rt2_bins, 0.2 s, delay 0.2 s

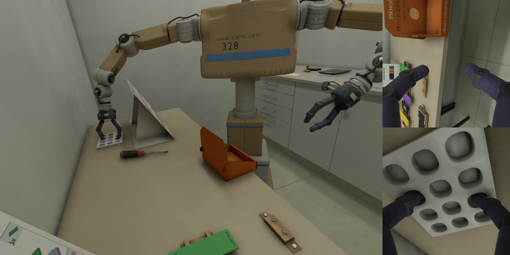R 283 -662 879, 20 3 -98, -12 99 0, 63, tips 0 -40 146, 0 39 147. L 389 206 1014, 24 -72 -65, -51 47 -72, 44, tips 0 31 146, 0 -30 146. Base. Camera 1036 4 1287, -88 -27 -40, -25 96 -10

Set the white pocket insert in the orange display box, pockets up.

0 128 128 128 128 128 128 190 128 143 124 128 108 121 128 128 128 128 128 128 166 128 128 128 128 128 128 128 128 128
